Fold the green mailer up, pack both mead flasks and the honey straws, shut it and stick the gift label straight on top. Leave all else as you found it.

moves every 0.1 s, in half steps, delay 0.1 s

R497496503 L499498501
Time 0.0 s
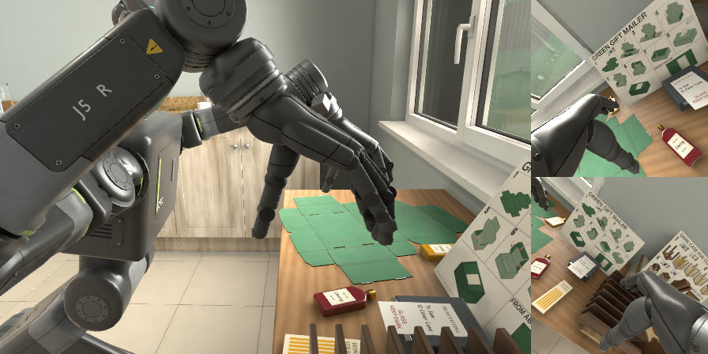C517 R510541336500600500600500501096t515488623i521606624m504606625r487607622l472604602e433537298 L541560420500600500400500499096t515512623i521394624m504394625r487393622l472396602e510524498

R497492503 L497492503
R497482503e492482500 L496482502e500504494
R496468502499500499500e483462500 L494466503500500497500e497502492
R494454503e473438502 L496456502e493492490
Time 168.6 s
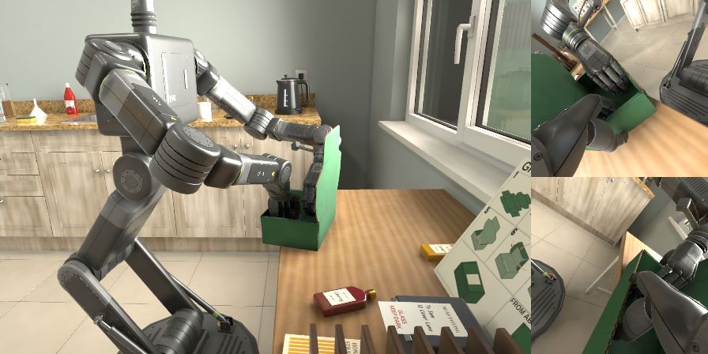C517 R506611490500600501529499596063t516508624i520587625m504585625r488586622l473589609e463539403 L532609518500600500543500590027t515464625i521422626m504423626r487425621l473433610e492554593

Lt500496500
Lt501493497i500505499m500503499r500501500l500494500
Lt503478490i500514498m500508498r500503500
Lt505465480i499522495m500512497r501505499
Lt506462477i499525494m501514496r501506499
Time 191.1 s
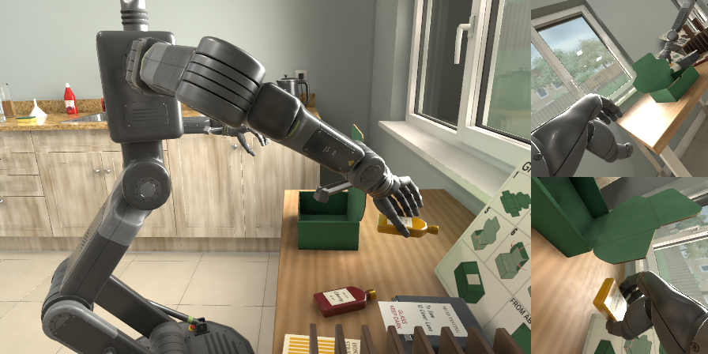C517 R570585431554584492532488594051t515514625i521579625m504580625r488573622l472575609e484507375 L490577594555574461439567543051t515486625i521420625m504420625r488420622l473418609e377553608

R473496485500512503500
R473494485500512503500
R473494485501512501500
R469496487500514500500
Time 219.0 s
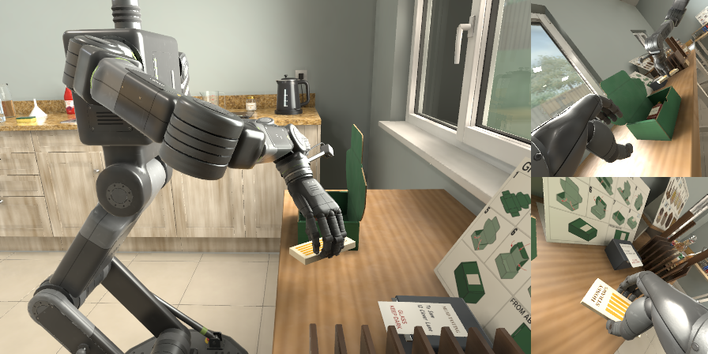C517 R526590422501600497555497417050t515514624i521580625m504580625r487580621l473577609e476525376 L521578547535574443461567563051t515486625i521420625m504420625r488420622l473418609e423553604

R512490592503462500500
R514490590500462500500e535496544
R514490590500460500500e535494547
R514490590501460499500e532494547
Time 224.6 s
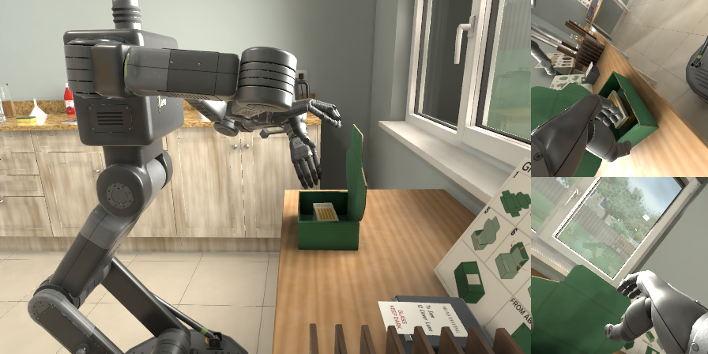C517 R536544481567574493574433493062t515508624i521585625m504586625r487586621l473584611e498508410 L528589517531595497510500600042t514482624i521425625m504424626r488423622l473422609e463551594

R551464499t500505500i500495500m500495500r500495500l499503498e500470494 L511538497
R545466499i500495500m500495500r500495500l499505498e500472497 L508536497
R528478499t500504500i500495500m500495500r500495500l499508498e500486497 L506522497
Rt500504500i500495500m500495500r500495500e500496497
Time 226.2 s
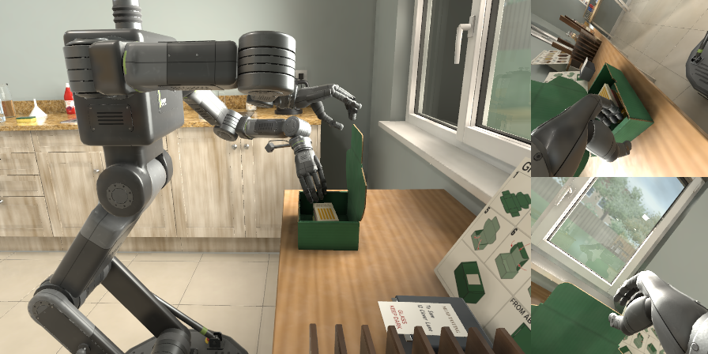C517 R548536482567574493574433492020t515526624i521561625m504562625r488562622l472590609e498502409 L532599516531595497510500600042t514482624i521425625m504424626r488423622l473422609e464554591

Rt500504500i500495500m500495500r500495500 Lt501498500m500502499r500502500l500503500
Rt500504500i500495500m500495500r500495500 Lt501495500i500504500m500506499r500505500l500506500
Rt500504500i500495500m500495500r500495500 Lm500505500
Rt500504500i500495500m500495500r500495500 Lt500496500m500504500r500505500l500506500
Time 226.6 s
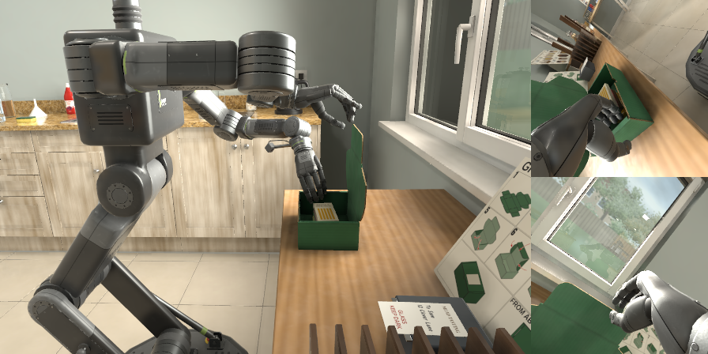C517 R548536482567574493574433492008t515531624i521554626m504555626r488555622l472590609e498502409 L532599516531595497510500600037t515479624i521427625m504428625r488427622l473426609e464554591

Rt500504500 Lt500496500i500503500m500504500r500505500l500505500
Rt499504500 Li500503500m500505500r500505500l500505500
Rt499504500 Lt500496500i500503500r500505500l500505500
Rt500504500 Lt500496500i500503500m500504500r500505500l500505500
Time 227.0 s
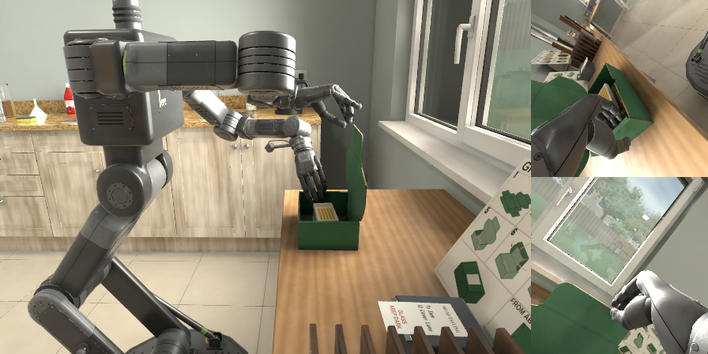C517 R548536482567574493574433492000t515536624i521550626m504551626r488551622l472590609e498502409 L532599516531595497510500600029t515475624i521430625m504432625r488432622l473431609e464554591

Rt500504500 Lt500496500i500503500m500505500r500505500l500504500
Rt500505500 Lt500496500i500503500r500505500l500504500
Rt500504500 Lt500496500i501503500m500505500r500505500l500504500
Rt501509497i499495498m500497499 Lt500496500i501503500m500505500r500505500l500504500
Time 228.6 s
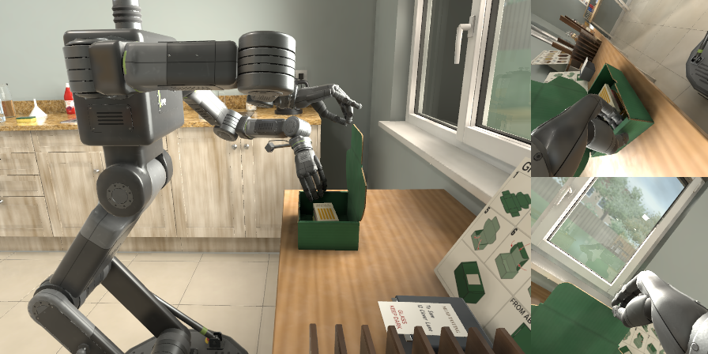C517 R548536482567574493574433492000t514541623i521551625m504550625r488551622l472590609e498502409 L532599516531595497510500600006t515466624i521445626m504444625r487444621l473447609e464554591

hold
R510506495 Li497524488m501513494l500501500
R528516494
R538520492 L497500497r500505498
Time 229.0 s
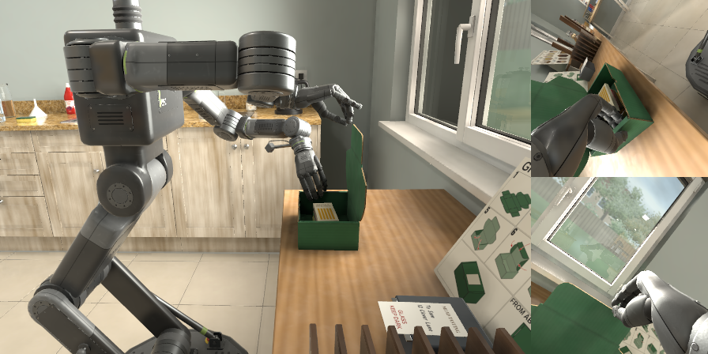C517 R550537482567574493574433492000t514541623i521551625m504550625r488551622l472590609e498503409 L532599517531595497510500599003t515463623i521445625m505444625r488444621l472448609e463554591

R537518493 L499504499t505462479
R521514495 L499506499
R506512497 L499510499
R487510499t501505499i500495499m500497500r500498500 L499514499
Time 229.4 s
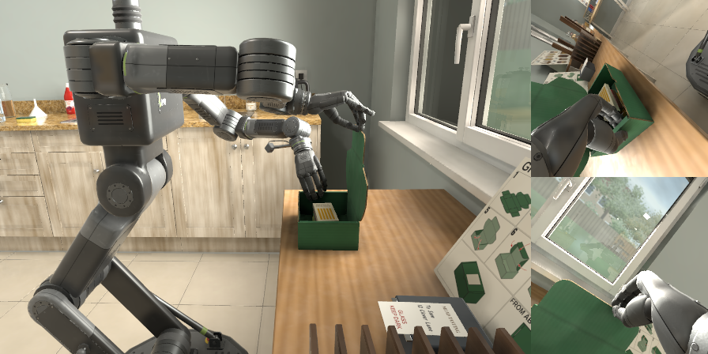C517 R556541481567574493574433492000t514541623i521551625m504550625r488551622l472590609e498505409 L532599516531595497510500599003t515463623i522445625m506445625r487444621l472448609e463554591

R472508501500500497500t501506499i499492498r500496500e500504503 L499516499
R462510502498500496500e502502504 L499518499
R462512502498500496500e502506507
R462520502498500493500e502516510 Lt506461478i498523488m499512494
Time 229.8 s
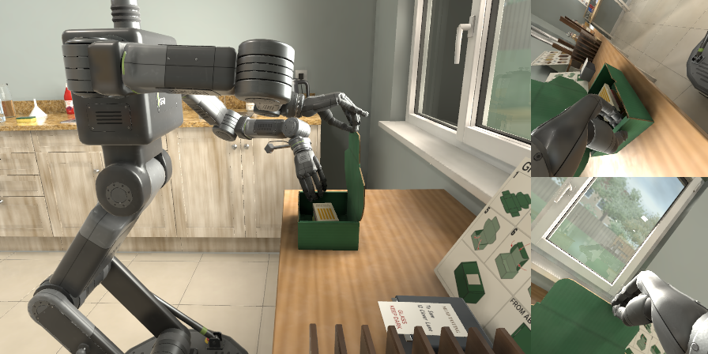C517 R552541481569572493572431493000t514542624i521551626m504550626r488548622l472590609e498505409 L532599516532595496510500599003t515463623i521445625m506445625r487444621l472448609e463554590

R462528502500500486500e502524516
R460540501497500477500e501546520
R462554502495500473500e496570521
R466568501496500472500e489586520
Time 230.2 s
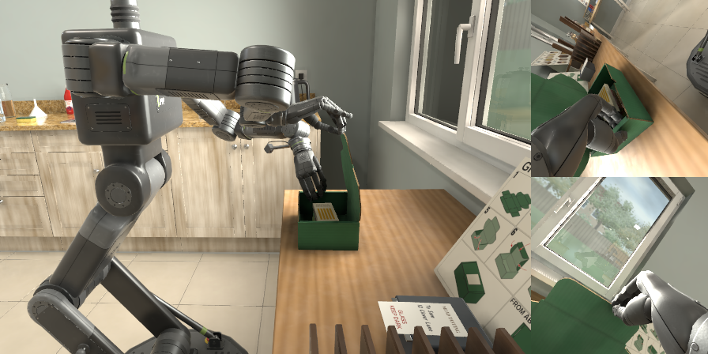C517 R543543482577563493563422493000t514542624i521551626m504552626r488547622l472590609e499509412 L531600516532595497510500599003t514463623i520445625m504445625r487444621l472448609e463554590

R476576499496500472500e484588520
R489570497496500472500t502506498i500492497e479584516
R496566499498500473500t502508497m501494497e476578513
R506564497498500476500t503509497i499492497m501494497e472574512
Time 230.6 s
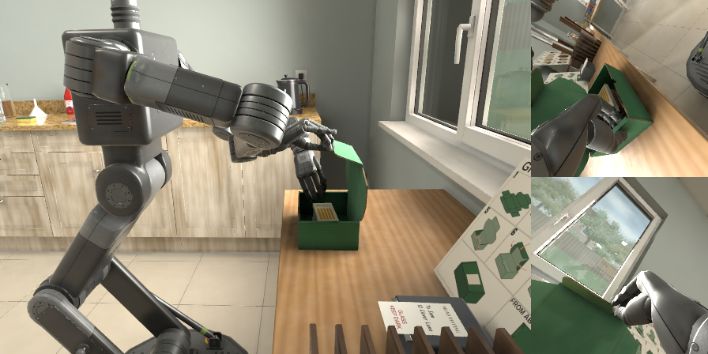C517 R538554483589545491545411496000t513542624i521550625m504551627r488547622l472590609e496526416 L532600516532595496510500599003t514463623i520445625m504445625r487444621l472448609e463554590

R517562497498500479500t502503499i499495498m500496498e471568511
R528558496498500482500t502502499i499496498e471560508
R535552495498500484500t501501499e471554508
R539542493498500487500i500496499e475546506
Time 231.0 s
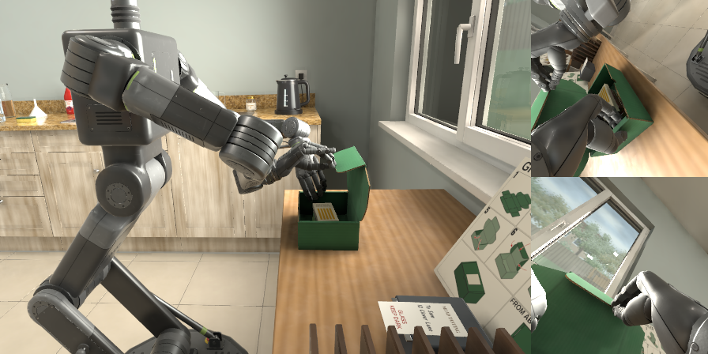C517 R541567483595528490528404497000t514541624i521549625m504550626r488547622l472590609e489542419 L532600516532595497510500599003t514463623i520445625m504445625r487444621l472448609e463554590

R541532492500500492500e476538505
R541522492501500493500e480530503
R539518493500500494500i499500499m501500499r500504500e482524505
R528514494e489518503
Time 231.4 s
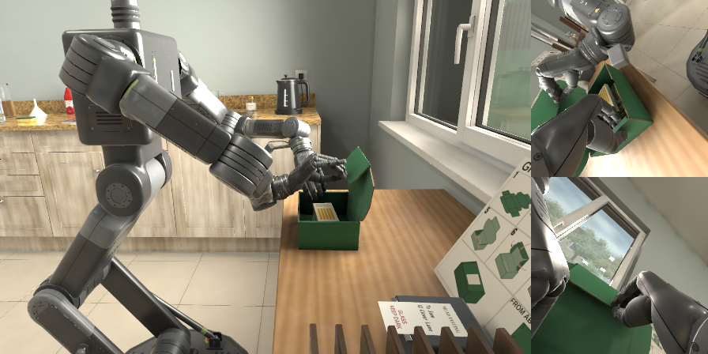C517 R549573482597521490521402498000t514540624i522549625m504549625r488547622l472590609e484549420 L532600516532595497510500599003t514463623i520446625m504445625r487444621l472448609e463554590

R514506497
Rm500499500
R504500498i500498500
hold
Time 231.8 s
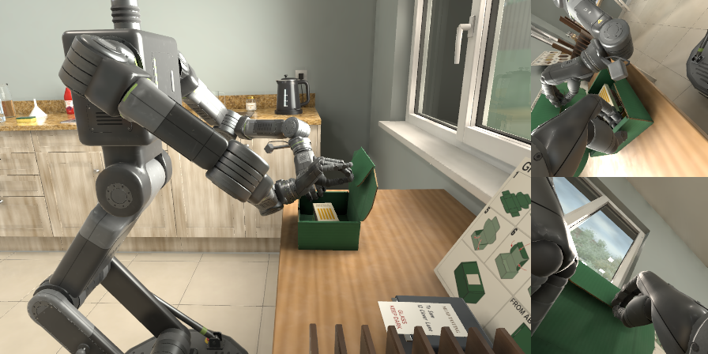C517 R551574482597521490521402498000t514541623i521551625m504550625r488551622l472590609e484550420 L532600516532595497510500599003t514463623i520445625m504445625r487444621l472448609e463555590

hold
R466498504t501502500i499498499m500501500r500501500e478522485
R431496506t501493501i500507501m500509501r500505500l500497501e457544473
R411496501503498503500t501482501i501517501m500515501r499516501l501490501e442554465
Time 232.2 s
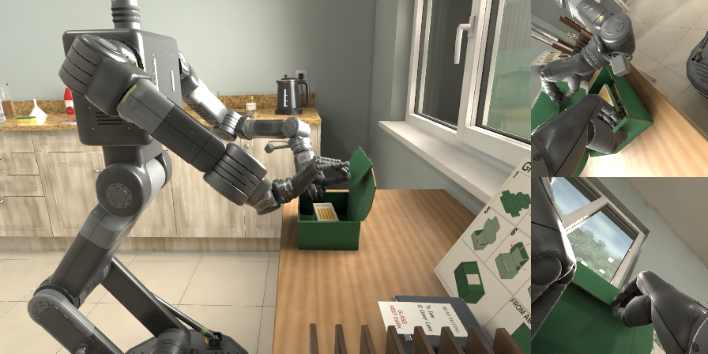C517 R547574482597521490521402498000t514541623i521551626m504552626r488551622l472590609e483552419 L532600516532595496510500599003t515463623i520445625m504445625r487444621l472448609e463554590

R420494488507498504500t501477501i501523500m500524501r498527502l501487501e439548459
R452494463519494509500i499519499m500518499r499520500l501492499e447530442
R487496438527492515500i499511499m500511499l500498499
R508496425530490518500r501502498
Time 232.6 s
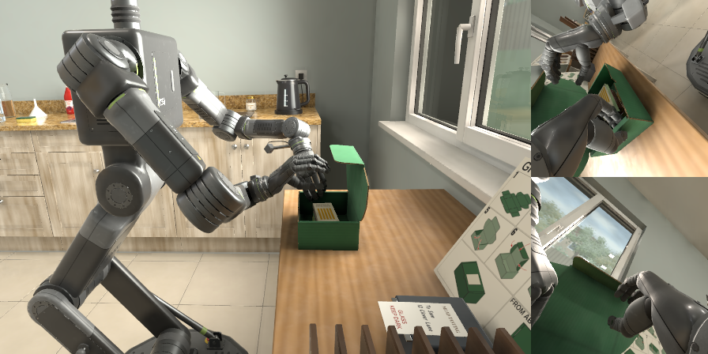C517 R533573478596527495527404490039t515520625i521574626m504574626r486575623l473578610e471561410 L532600516532595496510500599003t514463623i520445625m504445625r487444621l472448609e463554590

R512494423532488519500
R515488423532488519500
R516484425530488520500e481458416
R521480426530488520500e481448416 L500516500
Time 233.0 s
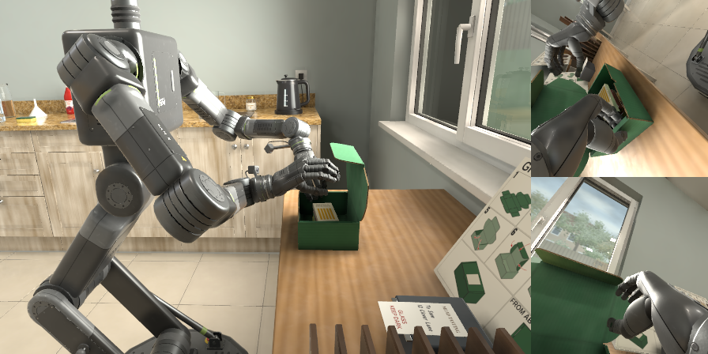C517 R536571463591540510541413473043t515518625i521576625m504576625r487576621l473578609e466557392 L532600516532595497510500599003t514463623i520446625m504445625r487444621l472448609e463554590

R523476426529488522500
R526476431529488522500
R528478436529488522500
R531486441529488522500
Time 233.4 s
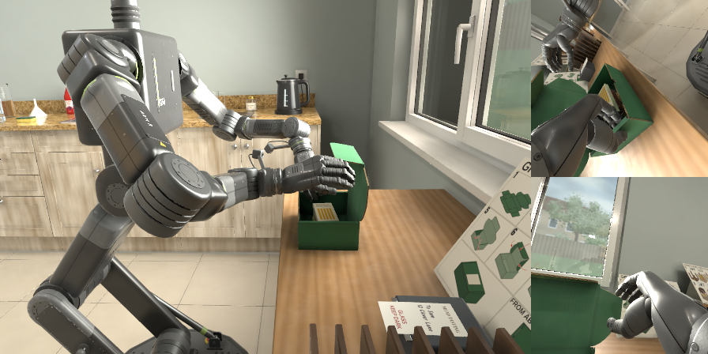C517 R541567448581551529559430459043t515518625i521576625m504576625r487576621l473578609e460543372 L532600516532595497510500599003t514463623i520445625m504445625r487444621l472448609e463554591

R533496448528486523500
R534506458528484523500e483452462
R534514464526484525500
R533520468526486525500
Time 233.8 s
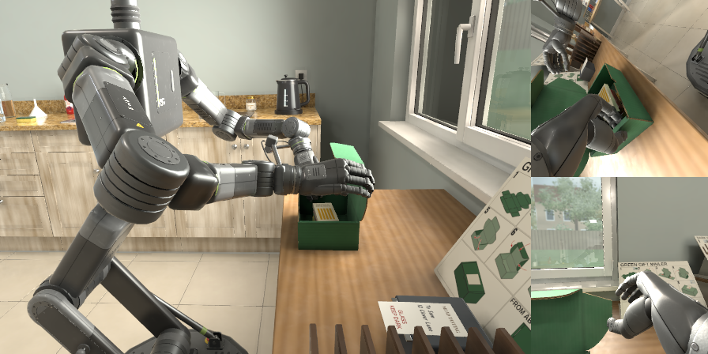C517 R546567440569556546572447455043t515518625i521576625m504576625r487576621l473578609e457535365 L532600516532595497510500599003t515463623i520446625m504445625r487444621l472448609e463554591

R533524471526486525500
R533526474526486525500
R533526474525486526500
R533528476525486526500e503496500
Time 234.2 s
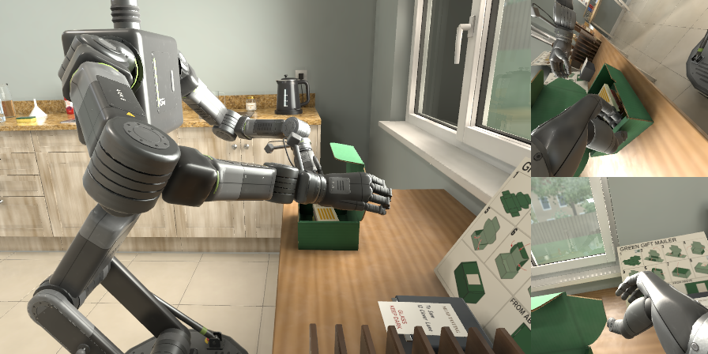C517 R552572435553557563584470455043t515518625i521576625m504576625r487576621l473578609e455531362 L532600516532595497510500599003t515463623i520446625m504445625r487444621l472448609e463554591

R535528478526486525500e509502505
R536530482526486525500e519498509
R536524488523488522500
R536514512515492514500
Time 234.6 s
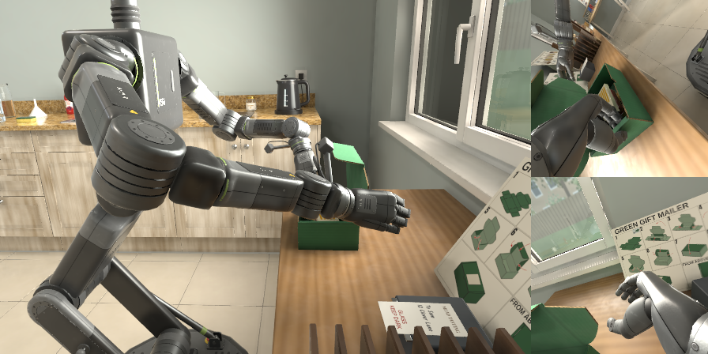C517 R559578432536552578592494461043t515518625i521576625m504576625r487576621l473578609e457530363 L532600516532595497510500599003t515463623i520446625m504445625r487444621l472448609e463554591

R531504537
R520500552
R503502549
R481500540
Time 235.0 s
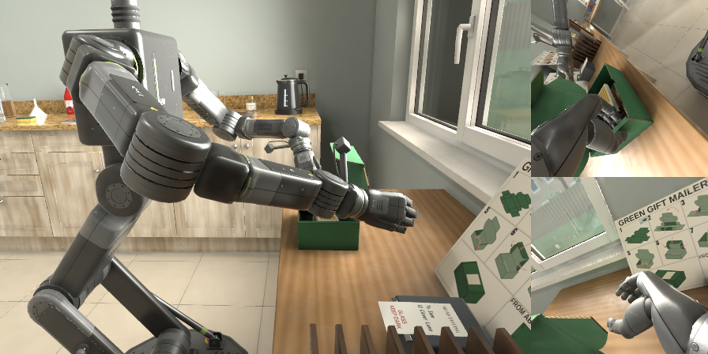C517 R563579439532550581593500463043t515518625i521576625m504576625r487576621l473578609e465529368 L532600516532595497510500599003t515463623i520445625m504445625r487444621l472448609e463554591

R460500531500496500500
R449500534500490500500
R449500545500484500500
R462500558500478500500t501498500
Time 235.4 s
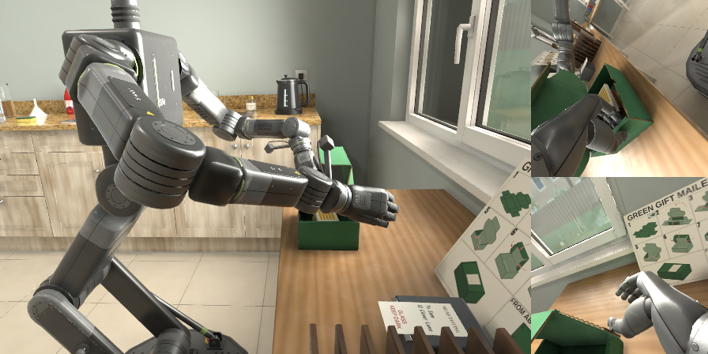C517 R554579447527550582595499469041t514520624i521576625m504576625r487576621l473578609e462531367 L532600516532595497510500599003t515463623i520446625m504445625r487444621l472448609e463554591

R474500569501476501500
R489500570501478501500t502496500
R498498567500482500500t503494501
R503498555500484500500t503493501
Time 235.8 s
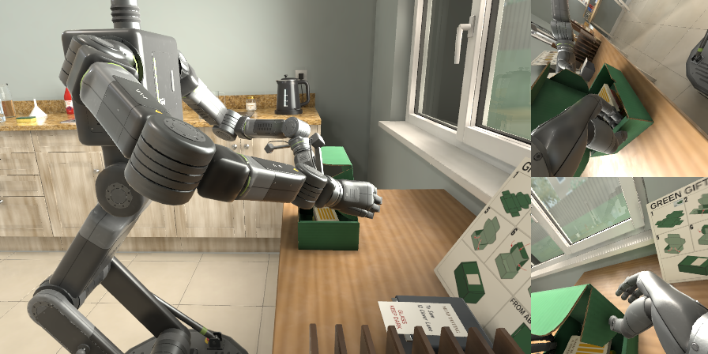C517 R549579460514550586599500484042t514519624i521576625m504576625r487576621l473578609e468530370 L532600516532595497510500599003t515463623i520446625m504445625r487444621l472448609e463554591

R504500540499488501500t503496501
R506500520499492501500
R504500507t502500500
Rt502501500
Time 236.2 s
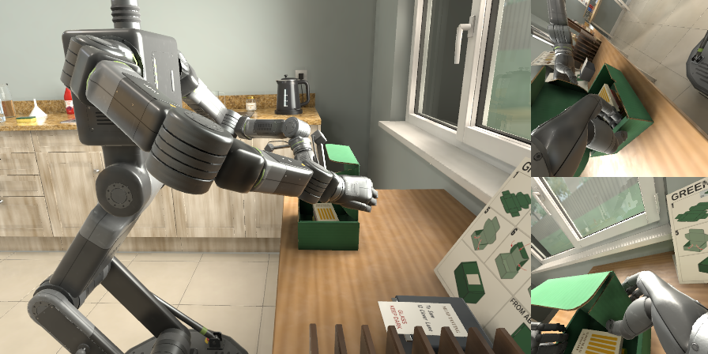C517 R550579465508550586600500490047t515514625i521576625m504576625r487576621l473578609e472529373 L532600516532595497510500599003t515463623i520446625m504445625r487444621l472448609e463554591

Rt502502500
Rt501503500
Rt500501500i500495500m500495500r500496500l500496500
Rt499501500
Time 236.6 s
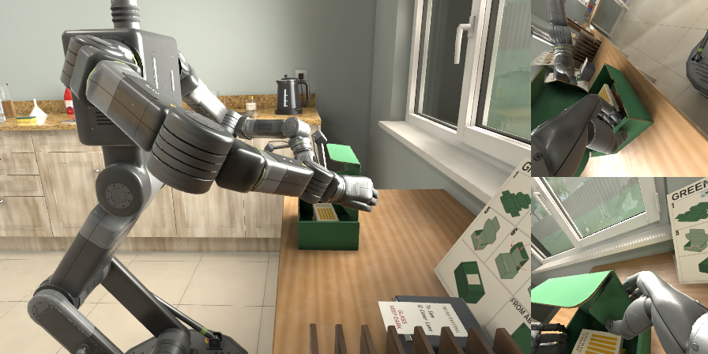C517 R549579465508550586600500490046t516515625i521576625m504576625r487576621l473578609e472529373 L532600516532595497510500599003t515463623i520446625m504445625r487444621l472448609e463554591

Ri500495500m500495500r500496500l500496500
Ri500495500m500495500r500496500l500496500
Rt500502500i500499500m500499500r500495500l500495500
Rt501519496i500492498m500496498r500494500l500494500
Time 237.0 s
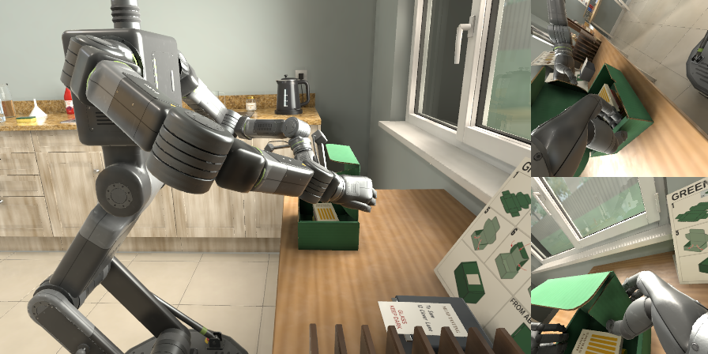C517 R550579465508550586600500490041t515514625i521570626m504571626r487571621l472573609e472529373 L532600516532595497510500599003t515463623i520446625m504445625r487444621l472448609e463554591

Rt503536490i499485495m500493497r500497499
Rt505545483i499478493m500488496r501494499
R501500501t504531487i499480493m500489496r501492498
R504498501t502517494i499480493m501486496r500497500l500496500
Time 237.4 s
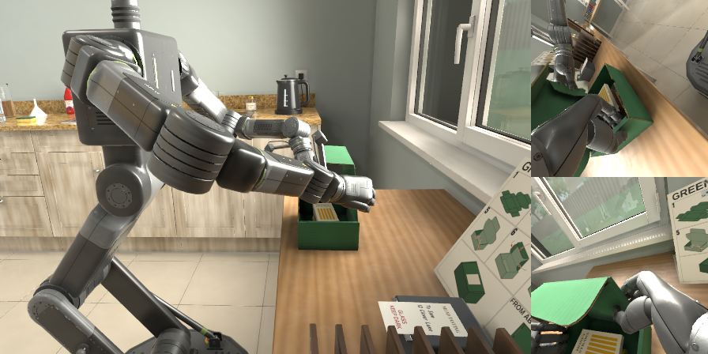C517 R550579466508550586600500490003t517545617i521561623m504564623r488566621l472568609e472529373 L532600516532595497510500599003t515463623i520446625m504445625r487444621l472448609e463554591

R506498503t502514494i499479492m501486496r500498500l500494500
R507500504t502515493r500498500
R507500507t503520491i501478491m500486495r500497499l500493500
R506502508t503521490i502477491r500497499
